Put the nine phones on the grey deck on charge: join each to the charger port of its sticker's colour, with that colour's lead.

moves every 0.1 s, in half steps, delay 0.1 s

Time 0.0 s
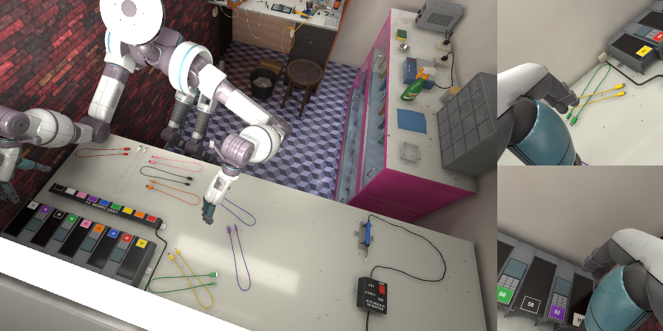C560 R307716352500600500453500412119t521486652i530630654m506630655e318752443 L479719337499600501548500588119t521513652i530370654m506370654e543733433

hold
R500502500
L500502500
Re501498504 Le499500502
Re502496506 Le499498504
Re502494508 Le497496505
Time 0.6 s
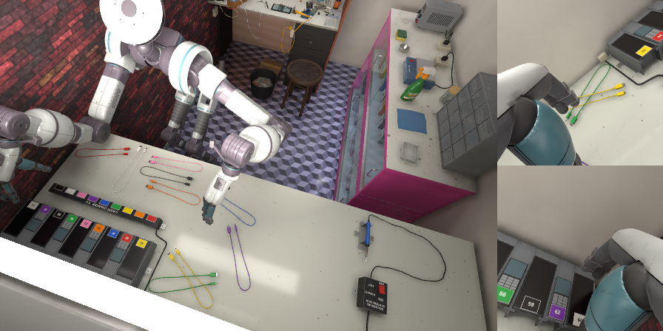C560 R307716352500600500453500412119t521486652i530630654m506630655e319752443 L479720337499600501548500588119t521513652i530370654m506370654e543733433

Re503496510 Le497498505
R500502500e504494511 Le497496505
Re502494514 L500502500e496496507
Re503490516 L500502500e496494507
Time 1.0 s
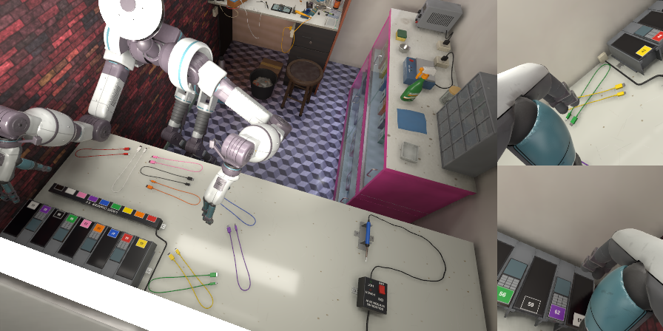C560 R307716352500600500453500412119t521486652i530630654m506630655e319751445 L479720337499600501548500588119t521513652i530370654m506370654e542732434

Re505488515 Le495494510
Re505488517 Le495492510
R500504500e506486519 L500502500e495490512
Re506486521 Le493490512
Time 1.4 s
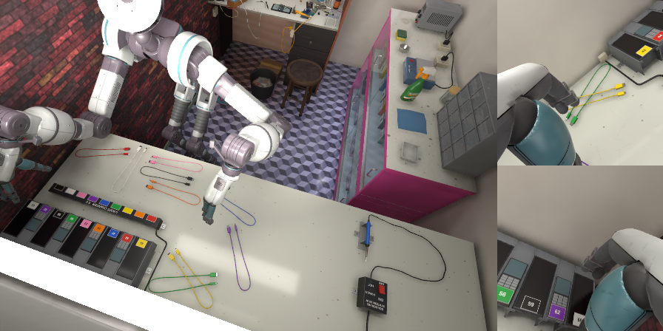C560 R307716352500600500453500412119t521486652i530630654m506630655e320748449 L479720337499600501547500588119t521513652i530370654m506370654e541731436

Re506484521 L500502500e493488512
Re506482521 Le494488514
Re507480523 Le494486514
R500502500e508478525 Le494484514
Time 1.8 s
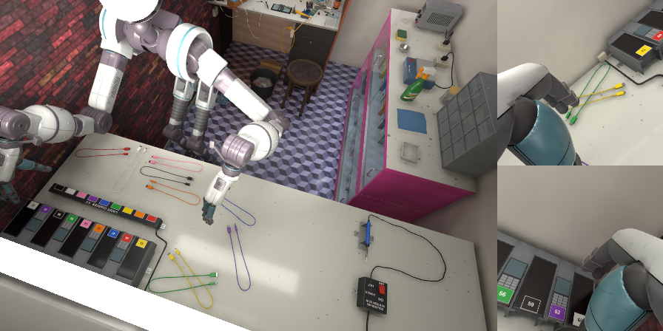C560 R307716352500600500453500412119t521486652i530630654m506630655e321744453 L479720337499600501547500588119t521513652i530370654m506370654e540728439

Re508478525 L500502500e493484517
Re508476525 Le493484517
Re506474527 Le493482517
R500502500e506472527 L502500499e493480517
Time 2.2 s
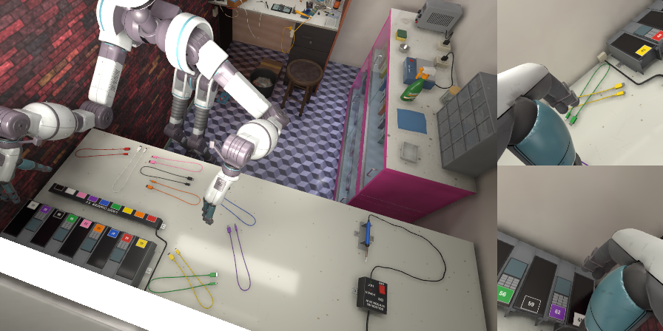C560 R307716352500600500453500412119t521486652i530630654m506630655e323740458 L478720337499600501548500588119t521513652i530370654m506370654e539725443

Re508470527 Le493480517
Re509470529 Le493480517
Re509466529 Le491478517
Re511462528 Le491478517
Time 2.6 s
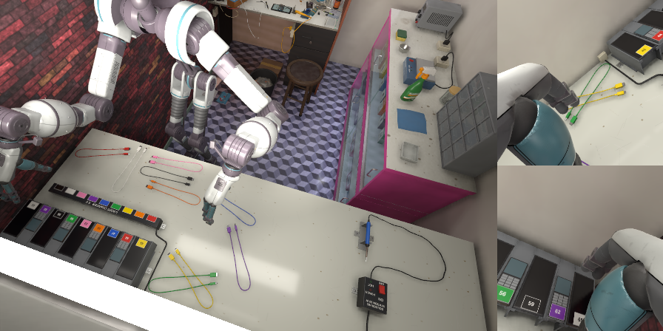C560 R307716352500600500453500412119t521486652i530630654m506630655e325731466 L479720337499600501548500588119t521513652i530370654m506370654e537719447

R500500500e511460530 Le490478516
Re511458530 L500500500e490478516
R501500502e510462526 Le491480513
Re508470520 Le493486511
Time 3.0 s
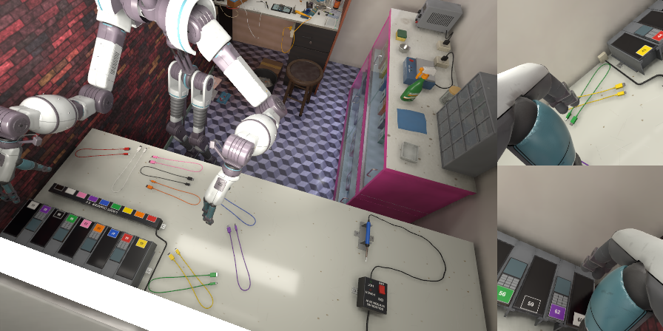C560 R307716352500600500453500412119t521486652i530630654m506630655e327724470 L479720337499600501548500588119t521513652i530370654m506370654e535716450

R500502500e505478515 L500500500e494490508
R499496498e503480510 L502496499e495492506
Re502482508 Le497492503
R501494502 L500496500
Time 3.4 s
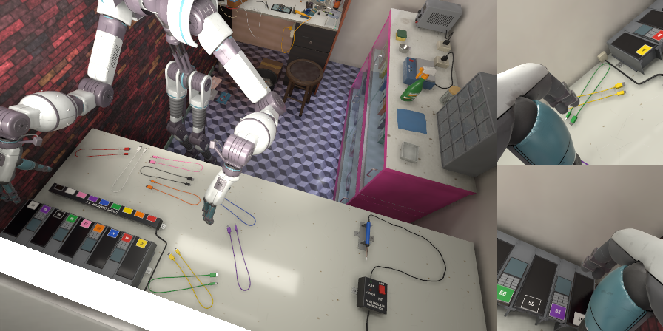C560 R307716352500600500453500412119t521486652i530630654m506630655e328719474 L479720337499600501548500588119t521513652i530370654m506370654e534713452

hold
R498496501
hold
R499492498
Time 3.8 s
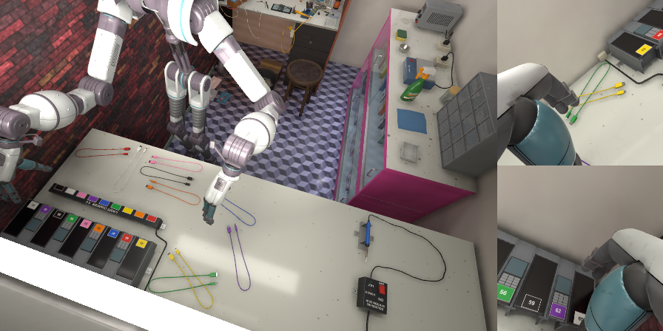C560 R307717352501600500453500412119t521486652i530630654m506630655e328718475 L479720337499600501548499588119t521513652i530370654m506370654e533713452

hold
hold
L500498500
Li498500500m500512500
Li495500500m500542491
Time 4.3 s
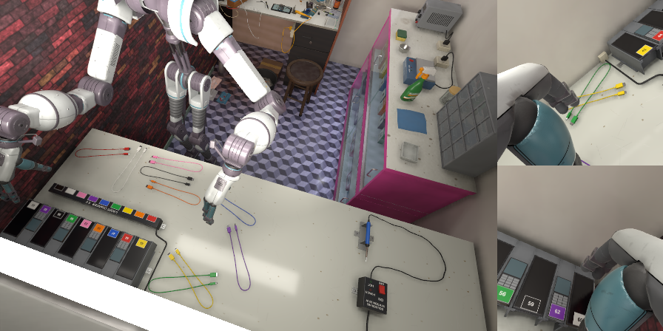C560 R307716352500600500453500412119t521486652i530630654m506630655e328718475 L479720337499600501548500588119t521514652i529370654m506373655e533713452

Li493500499m501567464
Li494500499m503557446
Lm501530456
Lm501508479
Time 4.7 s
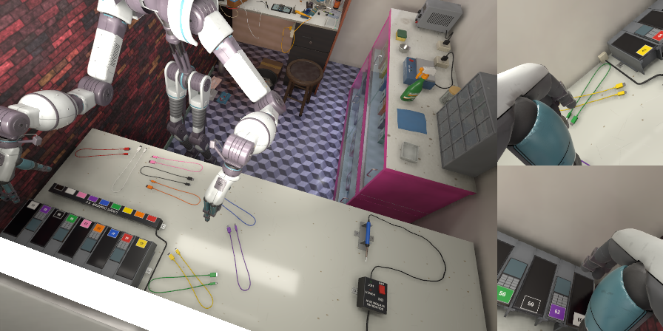C560 R307716352500600500453500412119t521486652i530630654m506630655e328718475 L479720337499600501548500588086t521514652i522371653m508444604e533713452

Lm501503491
Lm500500494
L498500501t500499500i500508502
L483508507t500496501i500512502
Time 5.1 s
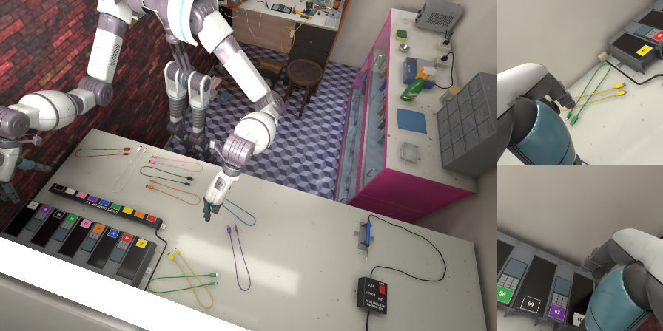C560 R307716352500600500453500412119t521486652i530630654m506630655e328718475 L479720337499600501548500588085t521514652i522371653m508446594e533713452

L464520517500498500500t500492501i500513501
L438534529501496502500t500490501i500511500
L418544540501494502500t500489500i500510500
L403554546501492502500t500490500i500510499
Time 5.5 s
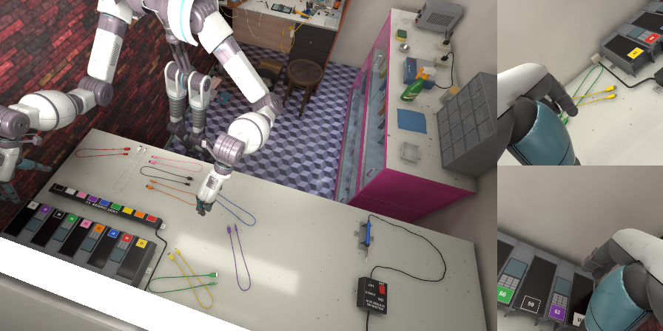C560 R307716352500600500453500412119t521486652i530630654m506630655e328718475 L469725342498600501546500589067t522504653i522388654m508445593e532716454

L396558549501490504500t500490500i500511493
L394560549502490506500t500490500i501511488e448556522
L394560549502488506500t500490497i502509484
L394558549501488504500t501490491i503508488
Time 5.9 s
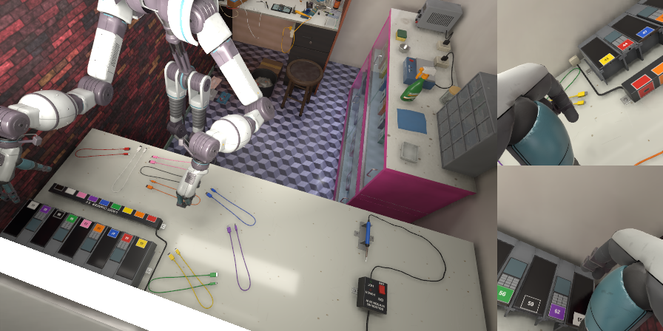C560 R307715352500600500453500412119t521486652i530630654m506630655e328717475 L446737352496600502539500592046t522491653i523404645m508445593e523727458

L393566554503488503500t502489483i502509493
L394562551502488506500t502491483i502510498
L396556549500488506500t501491489i501505500
L403556546501490504500t500491496i500505500
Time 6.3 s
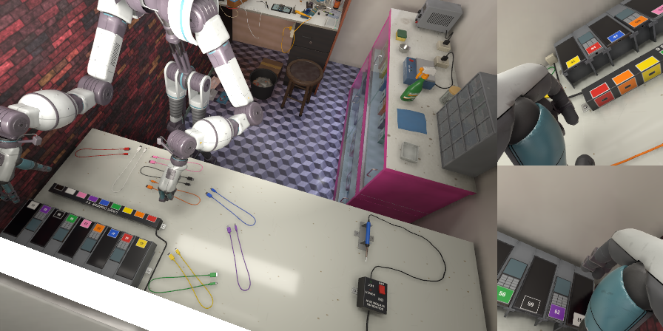C560 R307716352500600500453500412119t521486652i530630654m506630655e328717475 L421752364492600503529500596025t524476634i526416635m508445593e506742465

L413554543501492502500t500490499
L427548535i500502500
L441544526501498502500t500498500
L458536519501498502500t500499500
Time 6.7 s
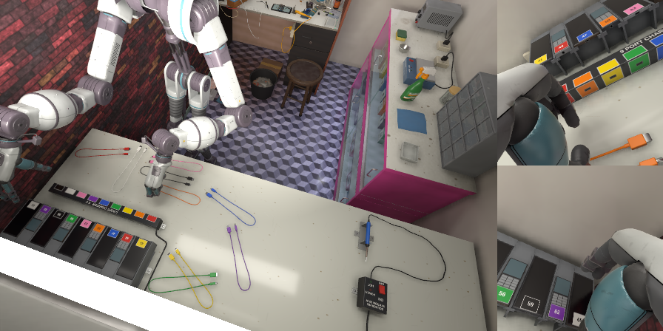C560 R307716352500600500453500412119t521486652i530630654m506630655e328717475 L405762372491600503525500597014t524466633i526418635m508445593e497748468

L472528513t500498500i500502500
L485516507t500498500i500501500
Lt501497499i501505499m500500498
Lt500501500i500501500m500500499
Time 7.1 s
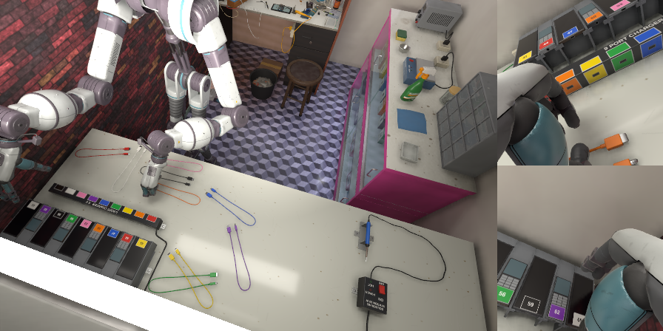C560 R307716352500600500453500412119t521486652i530630654m506630655e328717475 L400767374490599503524499597011t524464633i526420635m508445593e493751471

Lt500500499i500501500
Lt500495498i501505498m500500498
Lt500498500i500499500m500500501
hold
Li499497501
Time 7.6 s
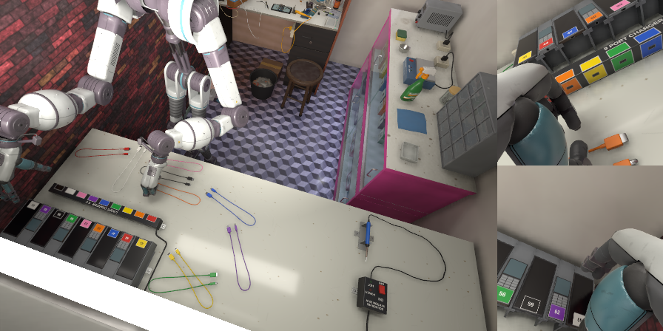C560 R307716352500600500453500412119t521486652i530630654m506630655e328717475 L400767374490599503524500597007t524462632i527423634m508446591e493751471

hold
hold
L490510503502498499500
L479520506506498498500
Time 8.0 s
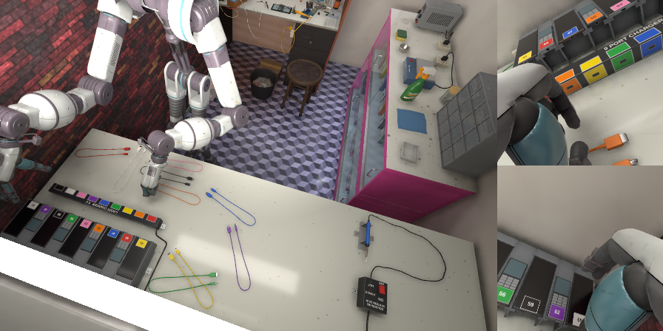C560 R307716352500600500453500412119t521486652i530630654m506630655e328717475 L400767374490599503524499597009t524463633i526420635m508446593e493751471

L473528508508498498500
L475530508510500497500
L481530506
L489528504
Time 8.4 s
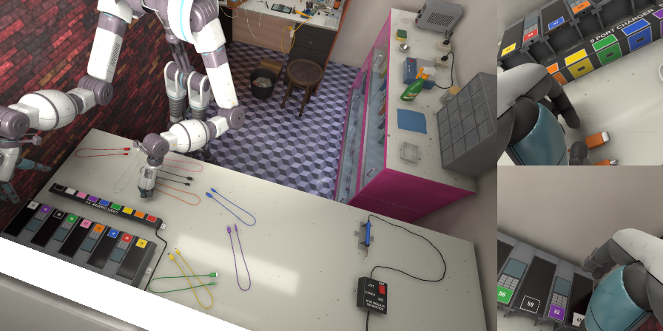C560 R307716352500600500453500412119t521486652i530630654m506630655e328717475 L395773376492599509523493597009t524463633i526420635m508446593e488752471

L495522504
L498516501
L498508494
L496508489t500501501
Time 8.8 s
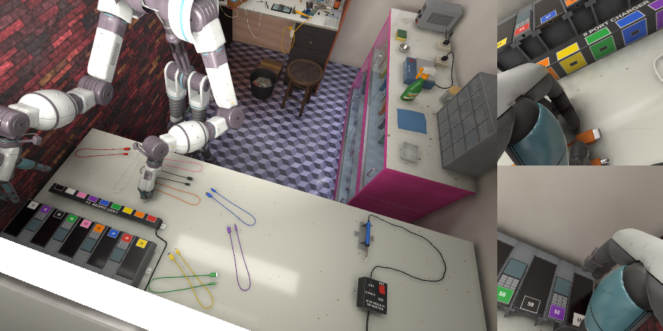C560 R307715352500600500453500412119t521486652i530630654m506630655e328717475 L394777376492599509523493597009t524462632i526420635m508446593e486753471

L498510492
L500512500
hold
Lt500500502
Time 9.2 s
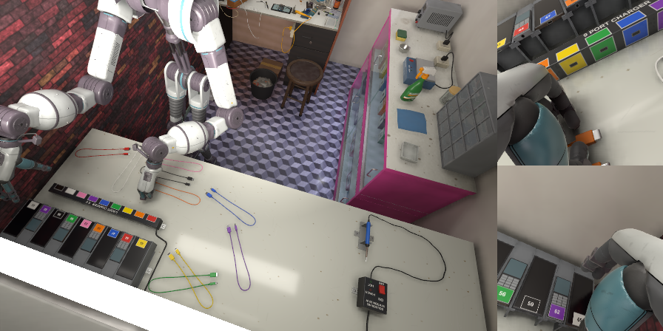C560 R307716352500600500453500412119t521486652i530630654m506630655e328717475 L393777375492599509523493597009t524463632i526420635m508446593e486753471

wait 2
Lt499502502
L501510502t499503502
hold
Lt499504502i500499501
hold
L501508504
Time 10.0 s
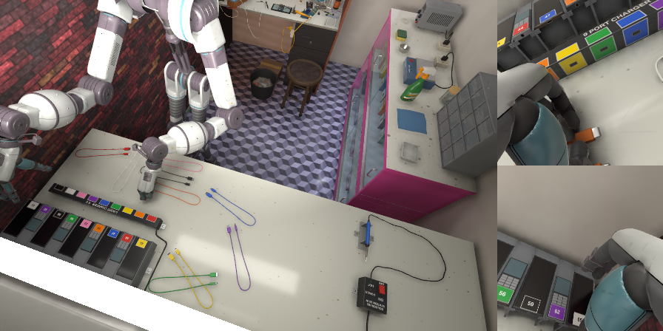C560 R307716352500600500453500412119t521486652i530630654m506630655e328717475 L393777375492599510523492597008t524462633i526421635m508446593e485753471

L500506506t499502501i500502501
Lt499501500i500505500
Lt500501500
Lt500501500i500505500
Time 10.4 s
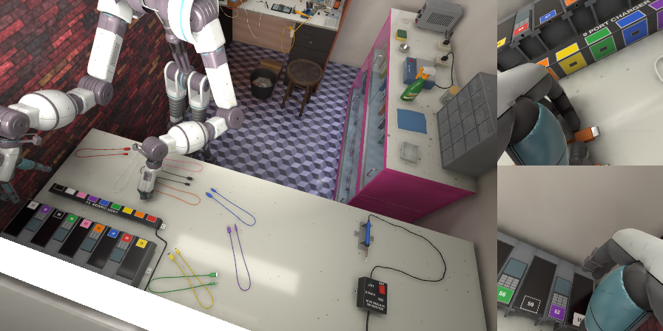C560 R307716352500600500453500412119t521486652i530630654m506630655e328717475 L393777375492599509523493597007t524462633i526423635m508446593e486753471

Li500505500
hold
Li500505500
Lt500500501i500500501
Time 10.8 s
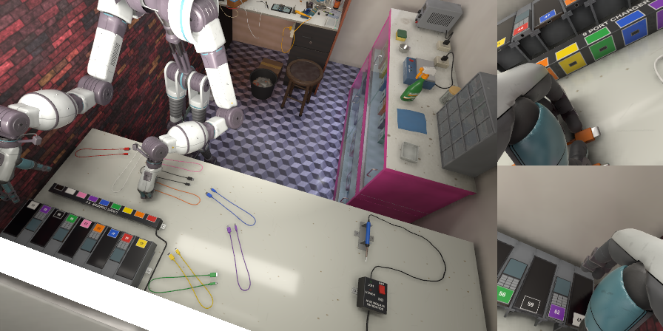C560 R307715352500600500453500412119t521486652i530630654m506630655e328717475 L393777376492599509523493597004t524462633i527428635m508446593e486753471

Lt501496499i501503498m500500499
Lt501491497i501506496m500501496
Lt502488495i502510494
Lt501489496m500500496
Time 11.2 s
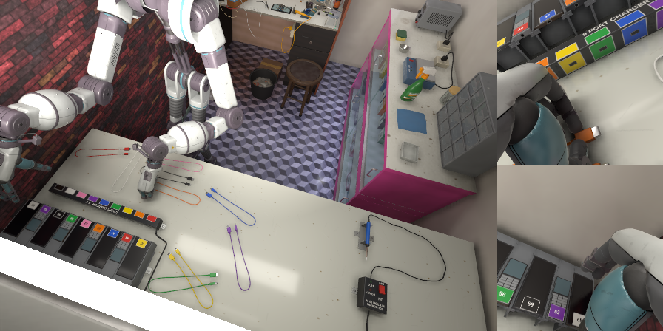C560 R307715352500600500453500412119t521486652i530630654m506630655e328717475 L393777376492599509523493597002t524460632i527429635m508446591e486753471

L500504500t501488496i502511494m501500496
L500502500m501500496
L500498500m500500496
L500494500
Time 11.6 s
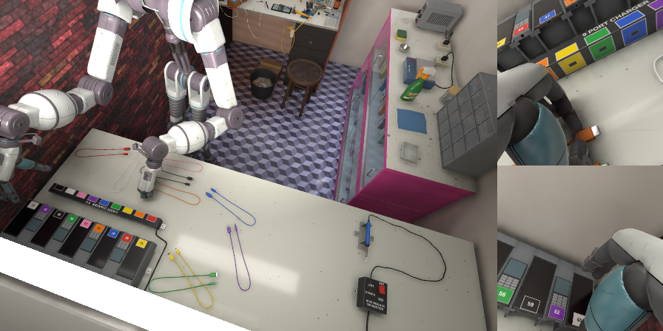C560 R307715352500600500453500412119t521486652i530630654m506630655e328717475 L393777376492599509523493597002t524460633i527429635m509446586e486753471

L500482500t501492497i502510495m500500496
L500464500t500496499i501506497m500500496
L500458500
L501476502m500499498
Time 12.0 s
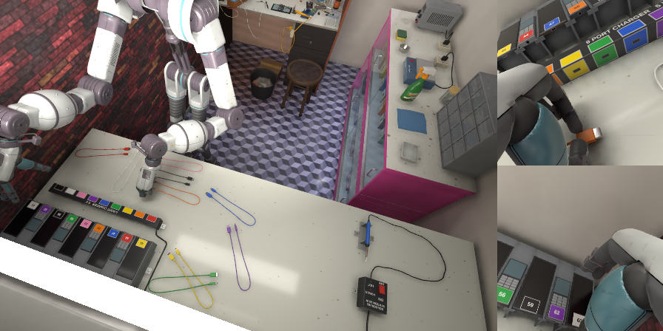C560 R307715352500600500453500412119t521486652i530630654m506630655e328717475 L393772376492599509523493597002t524460633i527429636m509446581e486753470

L501494502t500494498i501506498m500498498
hold
hold
hold
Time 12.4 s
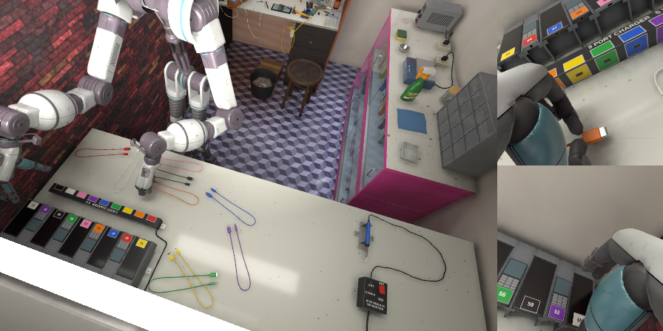C560 R307715352500600500453500412119t521486652i530630654m506630655e328717475 L393770376492599509523493597001t524459633i527431636m509444579e485752469

L501520502494500500500t501494498i501505498
L501538502488500502500t501495499i501504499
L501542504490500503500t500501502i500499502m500502515
L501532502i499492502m500501511
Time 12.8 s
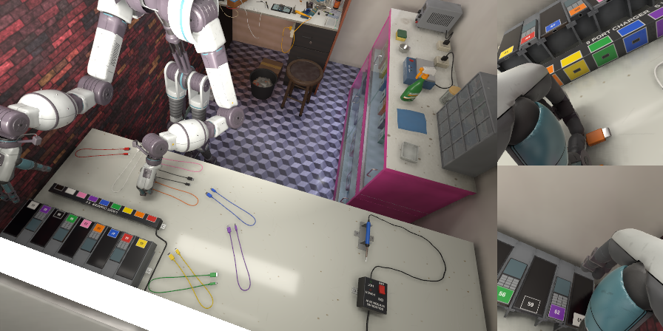C560 R307716352500600500453500412119t521486652i530630654m506630655e328717475 L393775376491600504523498597000t525453632i528436634m509444579e487753472

L500518500t499505501i498489501
Lt499509501i497484502m500500504
Lt499512502i497483502
Lt500512502i497484503m500500502
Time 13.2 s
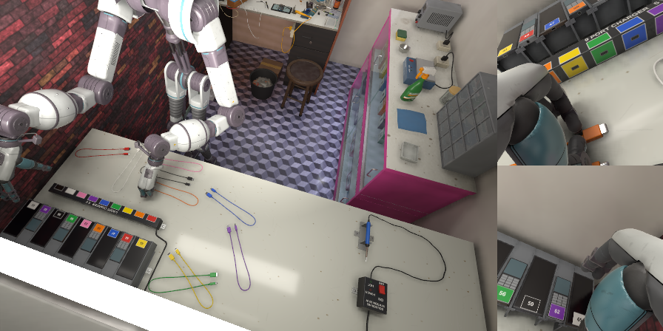C560 R307716352500600500453500412119t521486652i530630654m506630655e328717475 L393777376490599503523500597001t524456631i527425634m509446592e487754475

L500510500t500511504i500497501m500500501
L501508502t500509504i501504500
L502494501t499506502i501505500
L506478498t499503501
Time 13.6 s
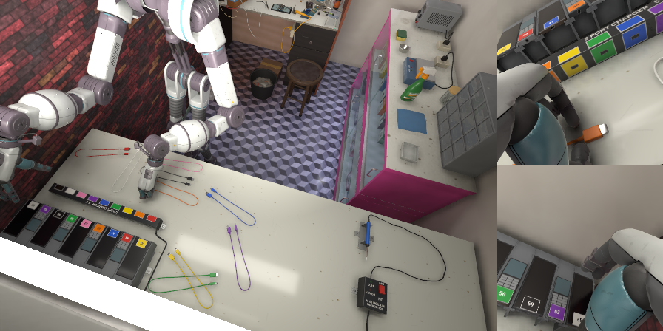C560 R307716352500600500453500412119t521486652i530630654m506630655e328717475 L393777376491599504523498597014t525467633i526419635m509446593e487754474

L514464491t500499500
L522460489t500495500
L524470490
L521480494t500496499
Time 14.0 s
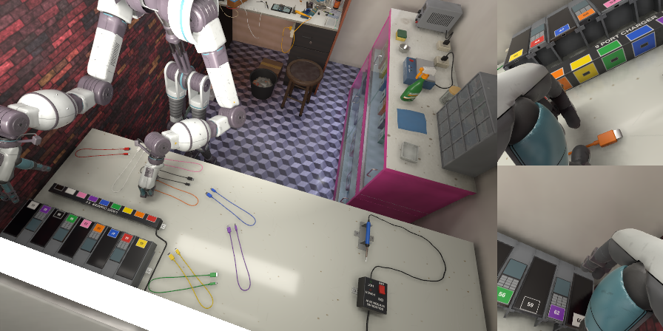C560 R307715352500600500453500412119t521486652i530630654m506630655e328717475 L397769374490599503523499597012t524465634i526420635m509446593e490752472

L511490496
hold
hold
L487508504
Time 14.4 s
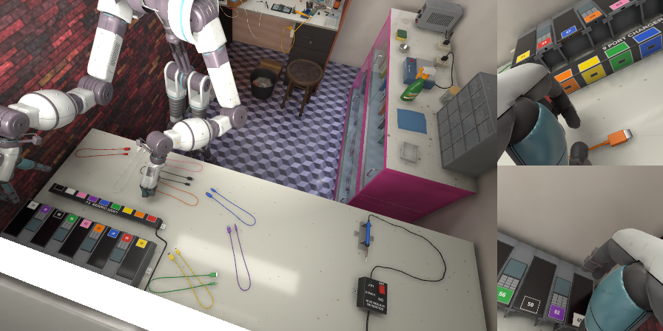C560 R307715352500600500453500412119t521486652i530630654m506630655e328717475 L399768374490599503523499597010t524463633i526420635m509446593e491751471

L475514508500498500500
L467522510
L467526510500498500500
L475528508500498500500
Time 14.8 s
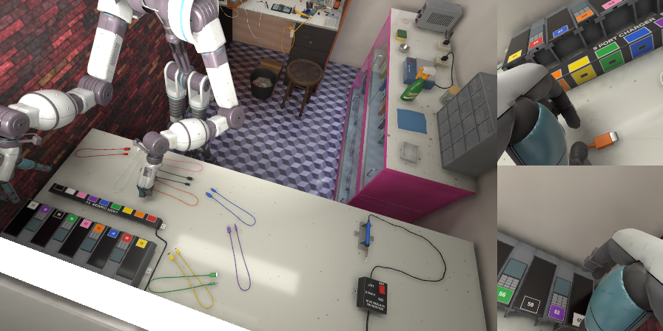C560 R307715352500600500453500412119t521486652i530630654m506630655e328717475 L393772375490599503522499598010t524463633i526420635m509446593e486753473

L485528507
L493524504
L498516501
L498508494
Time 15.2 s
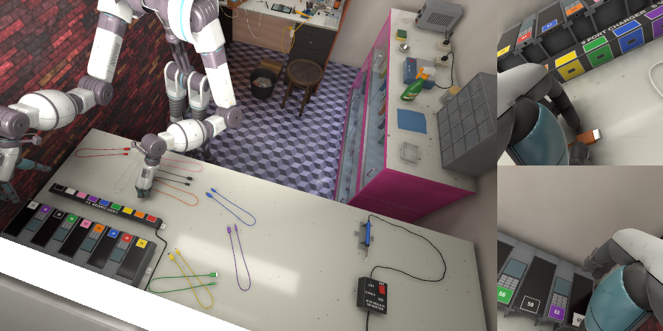C560 R307715352500600500453500412119t521486652i530630654m506630655e328717475 L390777376490599503522499598010t524463633i526420635m509446593e484755474

L499504490
L497504490
L498506492
L499508498
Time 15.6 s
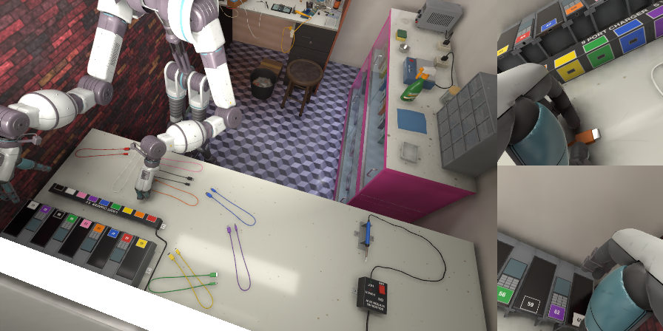C560 R307716352500600500453500412119t521486652i530630654m506630655e328717475 L390777374490599503522499598010t524463633i526420635m509446593e484754473

L503510503
hold
hold
L501508502i500502500m500500499
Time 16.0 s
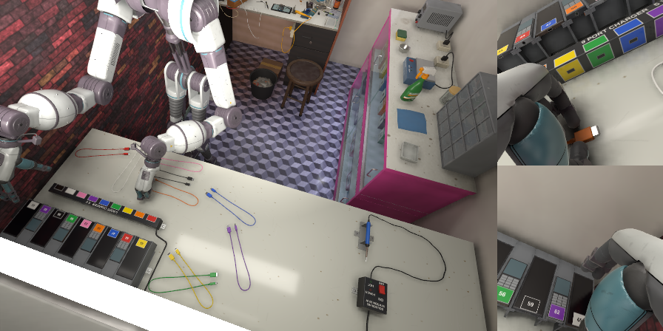C560 R307716352500600500453500412119t521486652i530630654m506630655e328717475 L390778374490599503522499598009t524463633i526420635m509446593e484754474

Lt500496498i500506498m500500496
Lt501492497i501509497
Lm500500496
Lt500497500i500503500m500500496
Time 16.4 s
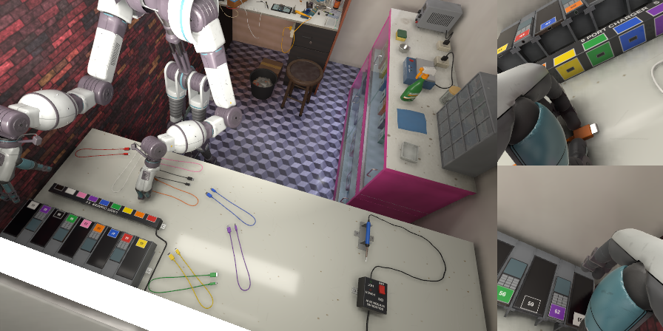C560 R307716352500600500453500412119t521486652i530630654m506630655e328717475 L390778375490599503521499598002t525459631i527426633m509446589e484755474

Lt500501501i500499501m500500496
Lt499504502i499496502m500500496
L500502500t500503502i500497502m500500498
Lt500499500i500501500m500500501
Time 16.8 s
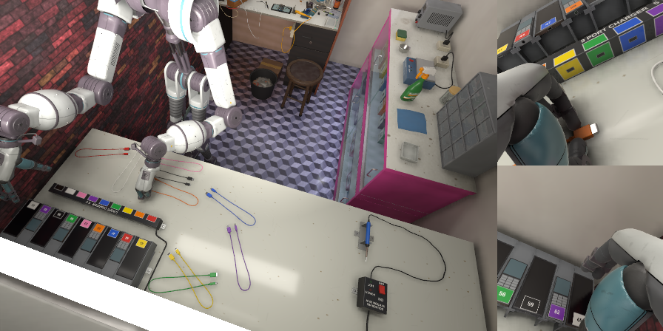C560 R307715352500600500453500412119t521486652i530630654m506630655e328717475 L390778375490599503522499598004t524459631i527425633m509446584e484755474

Lt501493498i501507498m500499500
Lt501490497i501510497m500499498
Lt501491497m500500496
L500502500t501490497i502509497m500500496
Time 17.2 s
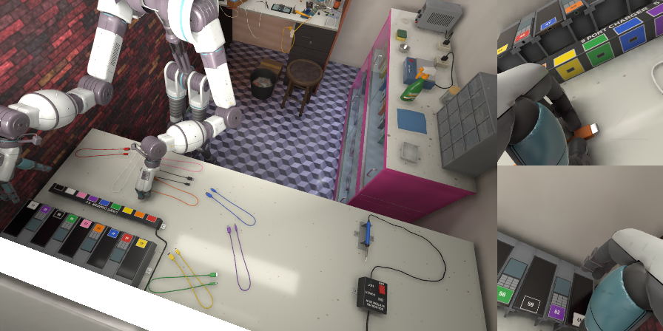C560 R307716352500600500453500412119t521486652i530630654m506630655e328717475 L390778375490599503522499598002t525458632i527426634m509445583e484755474

L500500500t501490496i502510496
L500494500m500499498
L498486501t501489495m500499498
L500468500t501493498i501507497
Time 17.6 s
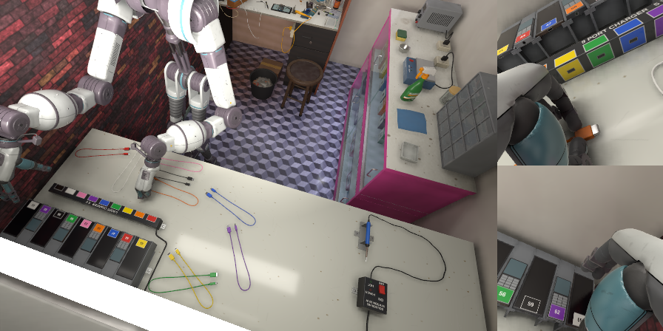C560 R307716352500600500453500412119t521486652i530630654m506630655e328717475 L390776375490599503522499598002t524458632i527427635m509444579e484754473

L501458502t500496499i500505498
L500470500
L500490500
hold
